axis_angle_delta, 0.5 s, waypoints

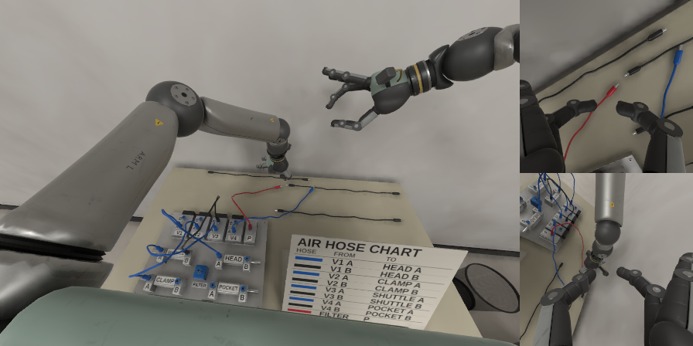R 560 -146 1314, 19 76 -62, 74 30 60, 30, tips 0 -25 145, 23 102 130, 0 23 147, -23 102 129. L 652 -24 945, 23 -8 -97, -55 -83 -6, 25, tips 0 22 129, 23 -103 129, 0 -20 131, -23 -99 132. Base. Head 6 49. Camera 134 5 1554, 65 7 -76, 10 -99 0

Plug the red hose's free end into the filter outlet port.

right position: 0.0 0.3 0.1; gripper: 3.0; thumb: 0.0 0.0 0.0; index: 0.0 0.0 -0.1; middle: 0.0 0.0 0.0; ring: 0.0 0.0 0.0
left position: -0.6 -0.8 -9.1; rotation: 0.05 -0.66 -0.75 1.0; gripper: 2.4; thumb: 0.0 -0.1 0.0; index: 0.0 0.0 0.0; middle: 0.0 0.1 0.0; ring: 0.0 -0.3 -0.4
base: 0.0 0.0 0.0
head: 0.1 -0.1
